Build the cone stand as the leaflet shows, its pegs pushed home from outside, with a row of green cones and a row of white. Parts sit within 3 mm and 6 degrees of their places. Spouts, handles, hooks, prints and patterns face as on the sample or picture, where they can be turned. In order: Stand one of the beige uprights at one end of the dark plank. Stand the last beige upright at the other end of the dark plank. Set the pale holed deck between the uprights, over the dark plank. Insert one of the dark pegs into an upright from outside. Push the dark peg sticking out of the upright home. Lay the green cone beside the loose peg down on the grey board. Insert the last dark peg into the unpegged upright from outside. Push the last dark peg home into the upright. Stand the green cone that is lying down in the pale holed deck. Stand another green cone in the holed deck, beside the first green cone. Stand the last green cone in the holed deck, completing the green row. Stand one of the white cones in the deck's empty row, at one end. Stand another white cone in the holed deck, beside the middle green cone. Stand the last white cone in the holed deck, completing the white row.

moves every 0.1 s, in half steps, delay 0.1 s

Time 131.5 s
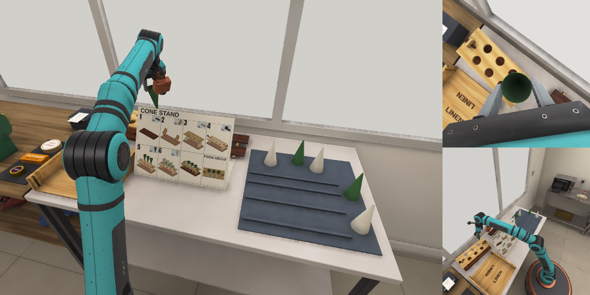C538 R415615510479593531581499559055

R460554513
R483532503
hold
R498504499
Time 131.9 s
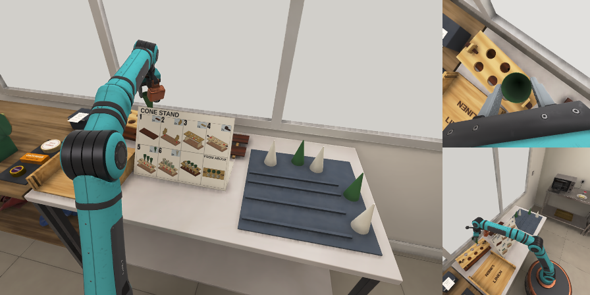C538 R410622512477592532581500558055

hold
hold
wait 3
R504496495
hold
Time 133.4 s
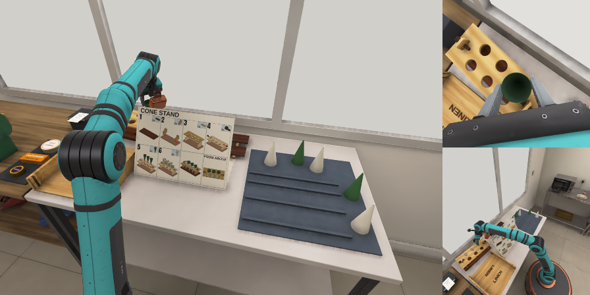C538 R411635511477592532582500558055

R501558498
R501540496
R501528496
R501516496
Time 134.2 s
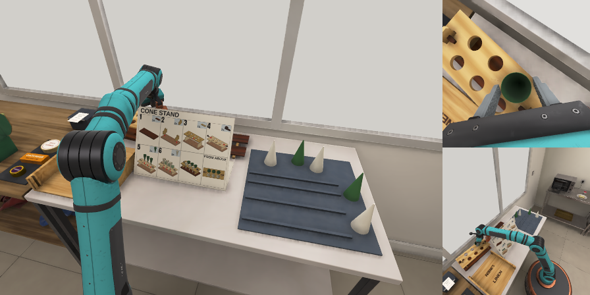C538 R411645511477592532582500557064

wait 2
R502482497
R505468496
R516454495
R535448493500500497500
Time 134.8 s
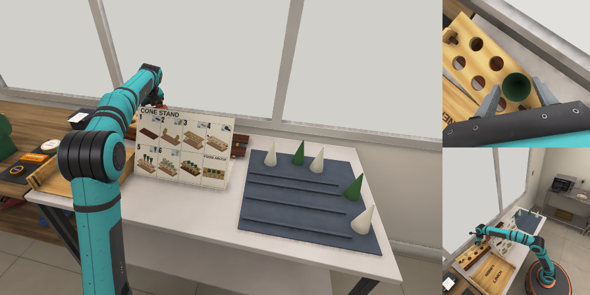C538 R411642511477592532582500558064

R569446490498498496500
R602446485497498493475
R630448481495498489500
R645448477492496484500
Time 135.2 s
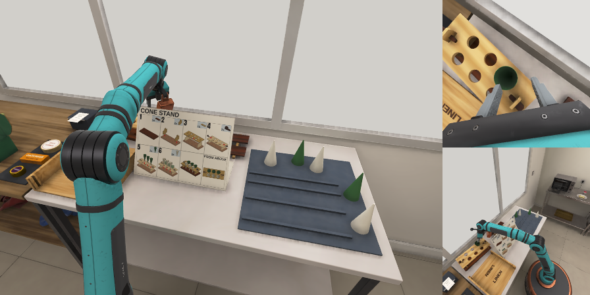C538 R424634510479593531581499558039

R655450475489496477500
R658450475486494472500
R660452473484494468500
R662452470481492465500
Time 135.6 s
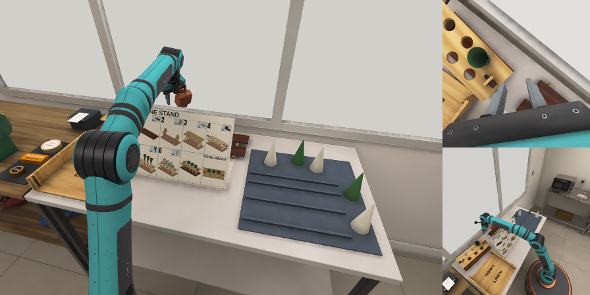C538 R444628507489596526579493561039

R661456466482492465500
R661458463479492465500
R661460457480492465500
R661464454479492466500
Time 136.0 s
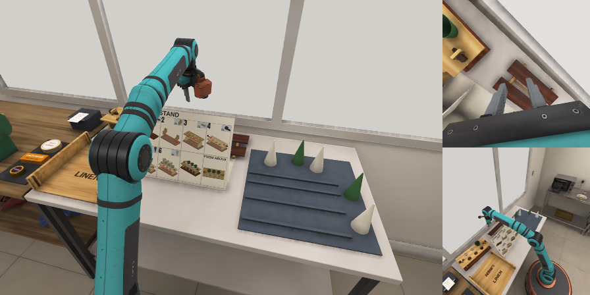C538 R472620501507599515574485566039

R661468448480492466500
R659470443477492466500
R657472437478492465500
R655476434477492466500
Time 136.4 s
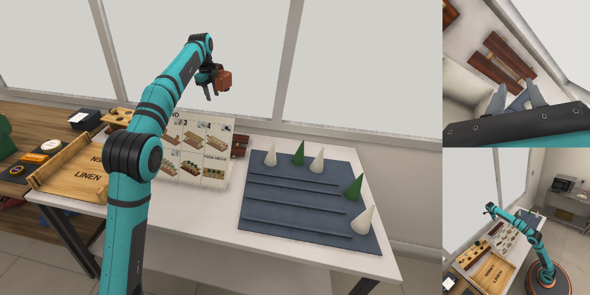C538 R493616494521598506569481570039

R655480430476492467500
R653482426477492467500
R652484423475492466500
R649486419476492466500
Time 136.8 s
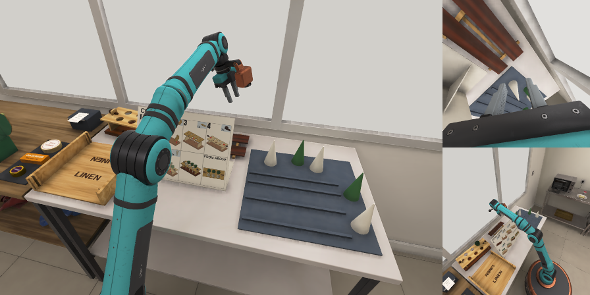C538 R520613483539592495561478576039

R646488416475492466500
R645490413474494467500
R644490411473494468500
R642494409475494469500
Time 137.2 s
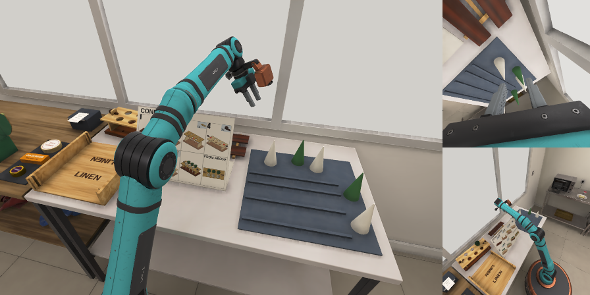C538 R539612472552584486555479580039

R641498408474494470500
R639502406474494469500
R637506406472494468500
R633512404472494468500
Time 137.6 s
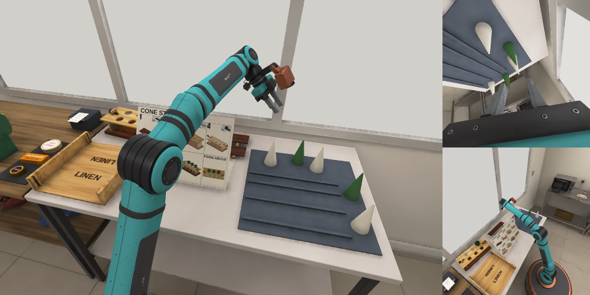C538 R564612456566571476549482585039

R630518402471494468500
R627524400473494470500
R622532398471496470500
R617542397472496470500
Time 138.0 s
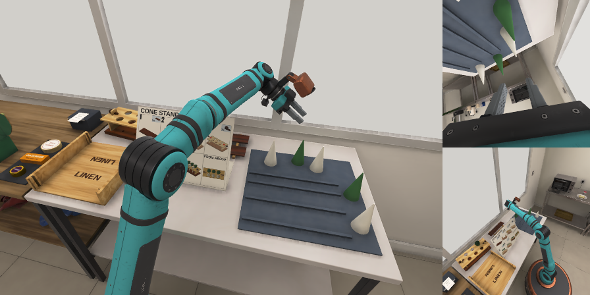C538 R584616441577556469545488589039

R608552397472496470500
R599562396473496471500
R588574396473496474500
R582582396477498476500
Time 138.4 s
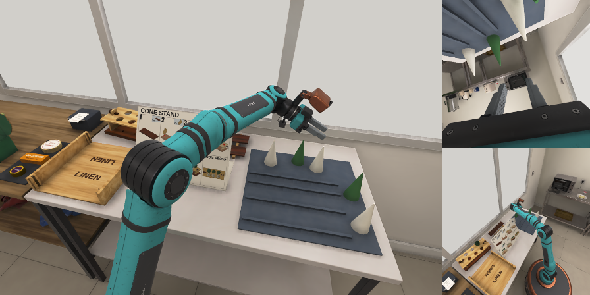C538 R600625426585538463542494591039

R576590397479498479500
R573592399483500484500
R568588407
R563580418492500493500
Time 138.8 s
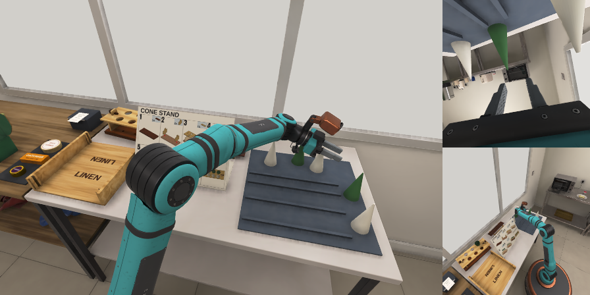C538 R612639410588526461541499591039

R551562440
R538542459
R523522480
hold
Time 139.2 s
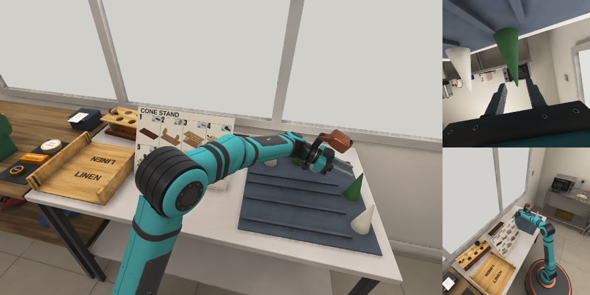C538 R619647403589524460541500591039

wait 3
R497498499
hold
R496498500
R494498501
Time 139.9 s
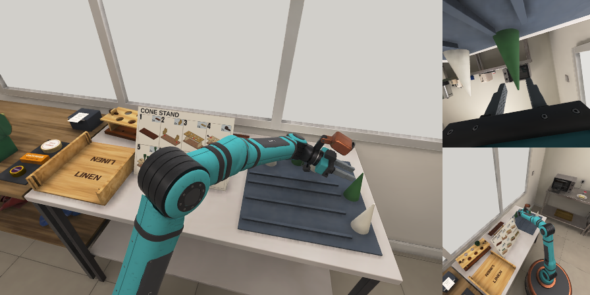C538 R620648402589524460541500591039

hold
hold
hold
hold
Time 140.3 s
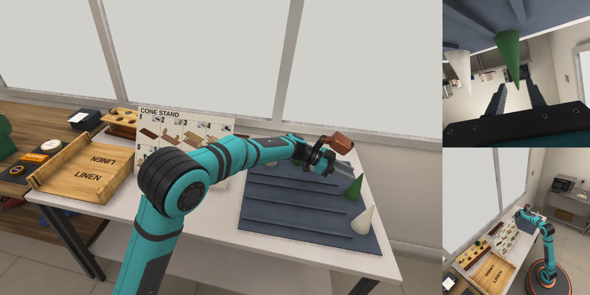C538 R619648403589524460541500591039

R507504492502500499500
R518512487502500499496
R530524483
R536528482500500500496
R532526484500500500496
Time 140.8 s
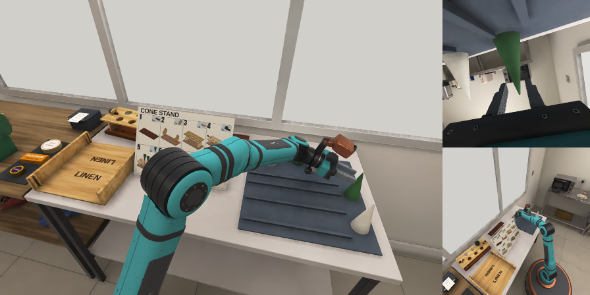C538 R623651401589524460541500591033

R526520485500500500496
R515510490500500500496
R506504495500500500496
R501500497500500500496
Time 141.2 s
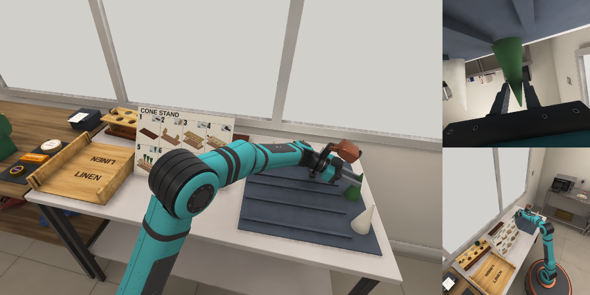C538 R627654399589524460541500591026

R499498498
hold
R499498498500500500496
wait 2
R497484499
R495468498502500504500
R473452491504500513500
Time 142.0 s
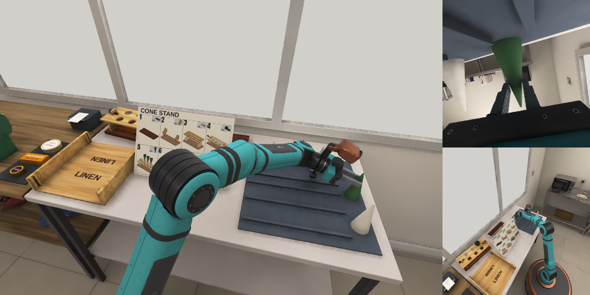C538 R627653399588525460541500591025

R447444483509498527500
R427450478512498539500
R417464476514498547500
R414478477515498550500
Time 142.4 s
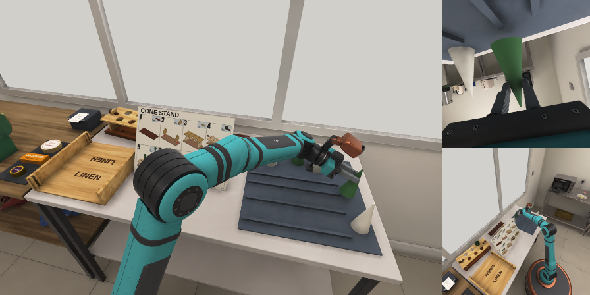C538 R620647397585537462540502591025

R415488479516498552500
R412494477517498554500
R410496478516498554500
R409500478516498554500
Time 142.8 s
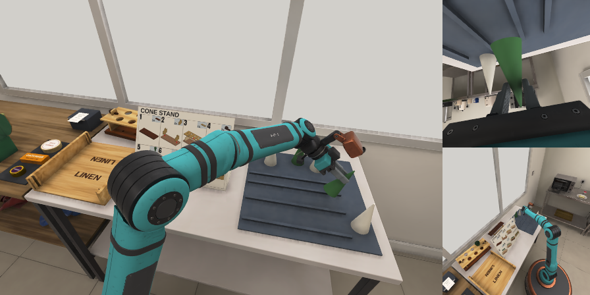C538 R607645393571562467539505592025

R408500480517496554500
R408502479517496554500
R408500478518496553500
R407504477517496553500
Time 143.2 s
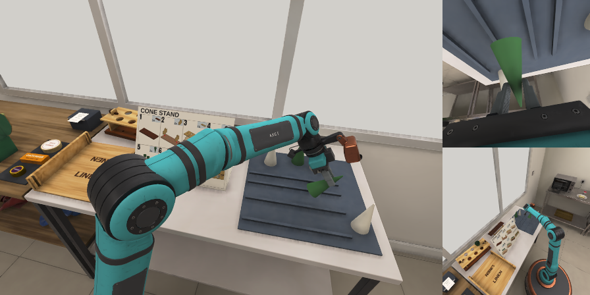C538 R593646390552582474535508593025

R406506479518496553500
R407510479518496553500
R407514478519496553500
R408518479519496555500
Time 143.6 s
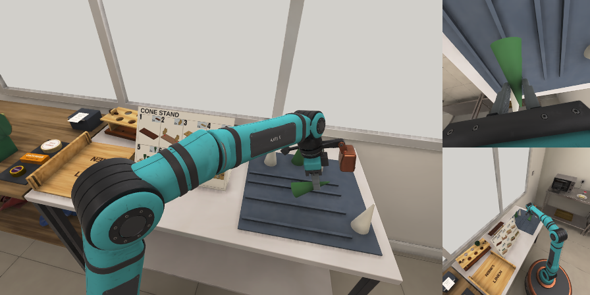C538 R578648387524596484530508595025

R409524479520496554500
R414532481519496553500
R417538481520496553500
R420544483519496553500
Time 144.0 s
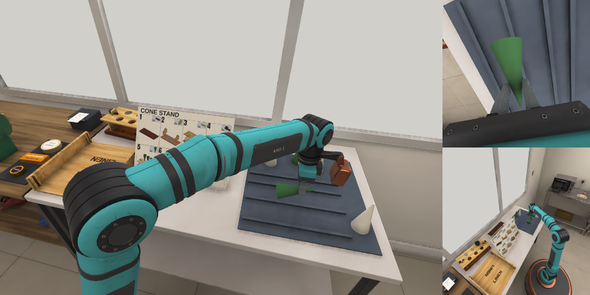C538 R566651385500600493526506596025

R425550483520496553500
R426558484521496550500
R428564482520496549500
R435568484515496540500
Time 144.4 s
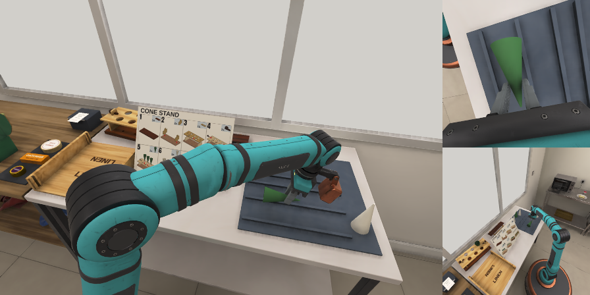C538 R555659382474596504523502597025

R448566487510498528500
R465558491
R480544494504500507500
hold
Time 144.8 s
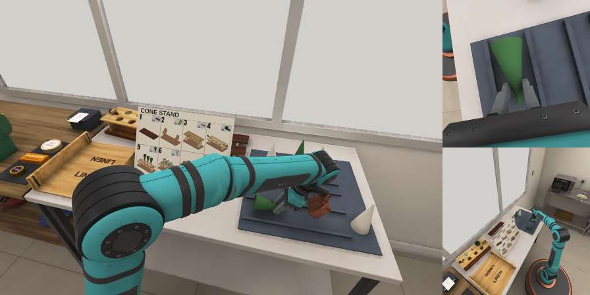C538 R547670381459591509521500598025

R495512497500500500511
R498502498500500500500
hold
hold
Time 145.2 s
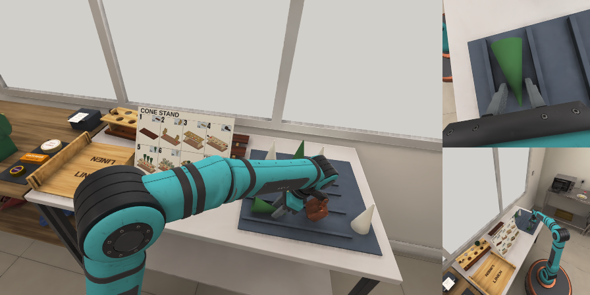C538 R547672381458590509521500598036

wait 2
R498486498499500496500
R498476498498500492500
R490470500496500480500
R482474502494500471500
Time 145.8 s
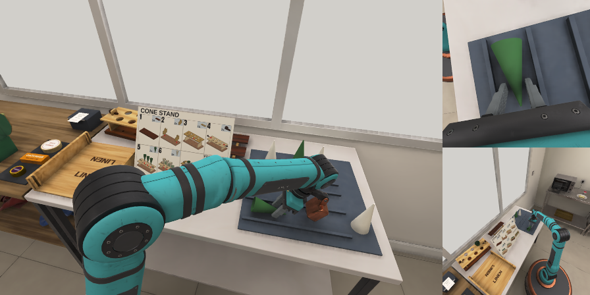C538 R547671380460591509521500598036

R474482503492500459500
R474486503490500453532
R474490503489500449500
R477490505489500449500
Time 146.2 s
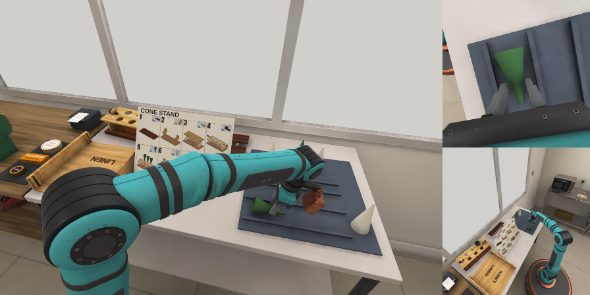C538 R544668381476597505521500598041

R475490505489500447500
R474490504489500447500
R474488504491500447500
R474488504490500447500
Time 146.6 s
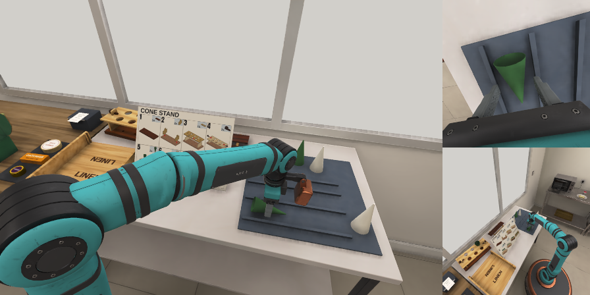C538 R540667382503600499521500598068

R474488504491500449500
R474486504489500449500
R472486504488500449500
R472484504490500447500
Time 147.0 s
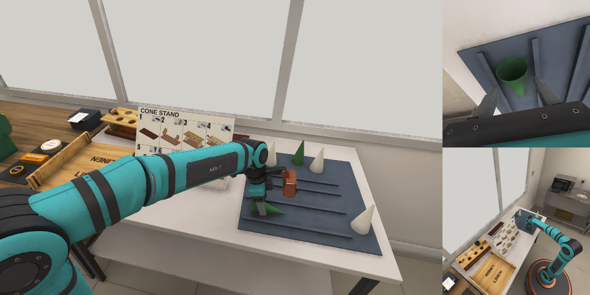C538 R537666382530595493522500598068

R472484504490500447500
R473482506490500449500
R473482507490500449500
R473482507490500449500
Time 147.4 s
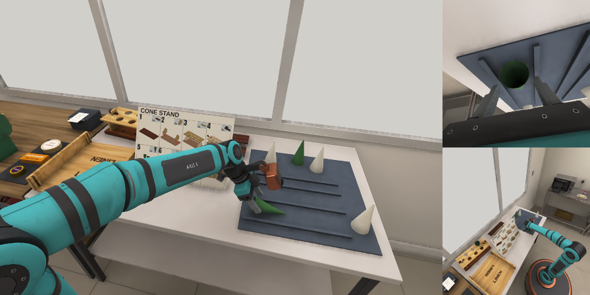C538 R533664383555583488522500598068

R471482507491498453500
R470484505491498457500
R474488504494500467500
R480494503497500478500
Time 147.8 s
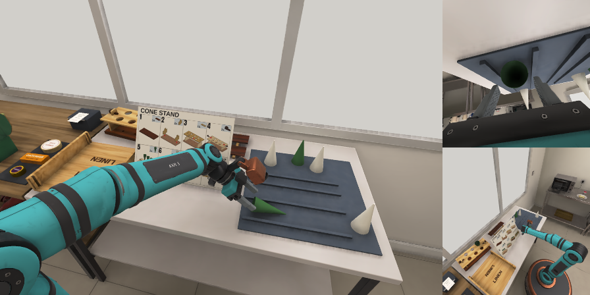C538 R528661384576563484521500598068

R488500501497500488500
R494500499
R498498499500500498500
hold
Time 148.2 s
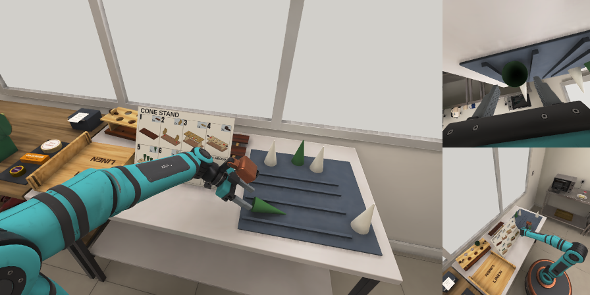C538 R526661385580558483521500598068

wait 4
R500498498
hold
hold
R505510497
R509520496500500500496
R515532494
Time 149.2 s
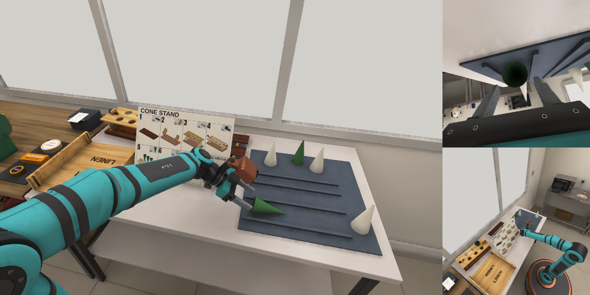C538 R527662385580558483521499598064

R519536495498500500496
R519534495
R516528496498500500496
R509516496
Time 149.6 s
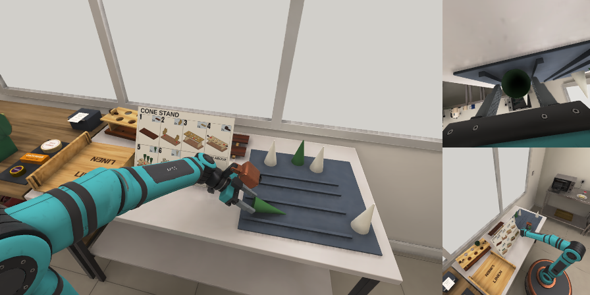C538 R530667384580558482521500598056

R503506497502500500496
hold
R500500498
hold
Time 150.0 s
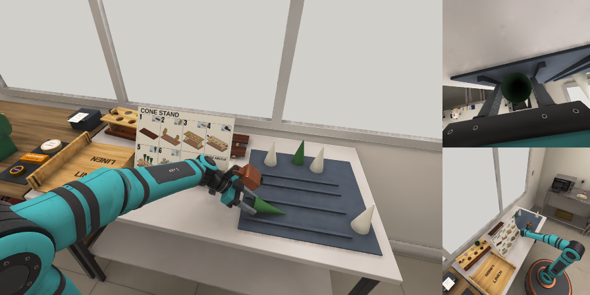C538 R530669384580557483521500598055

R500500498500500500496
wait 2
R500486498
R498468500
R490434509
R478404518502502501500
R466382529505502505500
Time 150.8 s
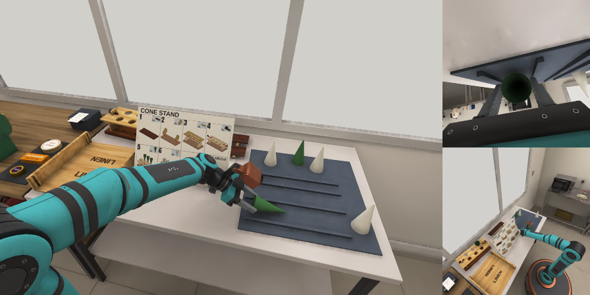C538 R530665384580558483521500598055

R456370540508502508500
R452364545511504512500
R446364549514504515500
R445364549517506518500
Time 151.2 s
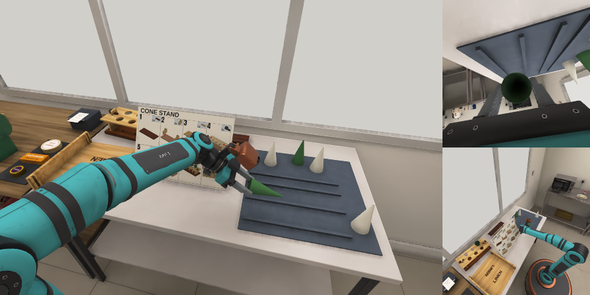C538 R525647390578561484523497597055

R443366550520506520500
R444364551520508521500
R442366552521508521500
R441368555521508523500
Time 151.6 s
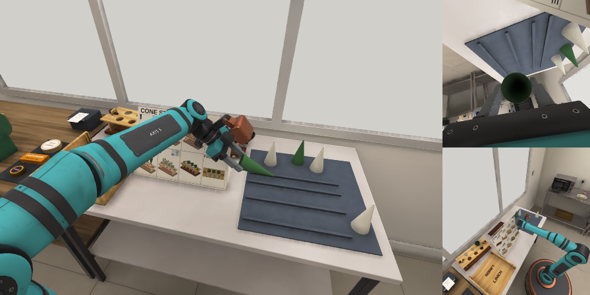C538 R516627398571570487527491596055

R437372558522510522500
R432376563521510525500
R427380568521510524500
R420388573520510525500
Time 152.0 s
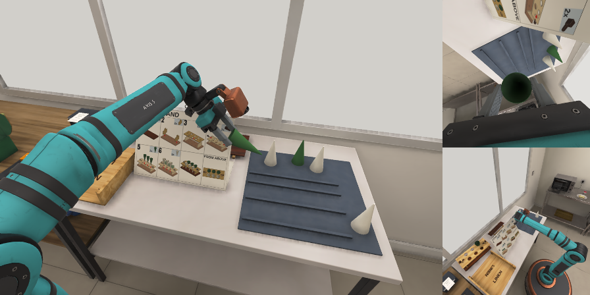C538 R506605408560580493534483593055

R415396579520510524500
R409406584519510525500
R405414591518510525500
R399426596518510525500
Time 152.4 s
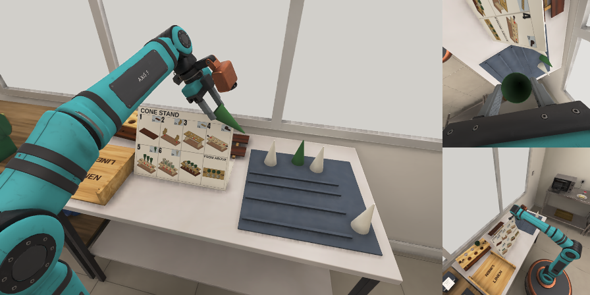C538 R493589420549587499541478588055

R394438602517510525500
R392450604517512525500
R387462606516512525500
R387474608515512526500
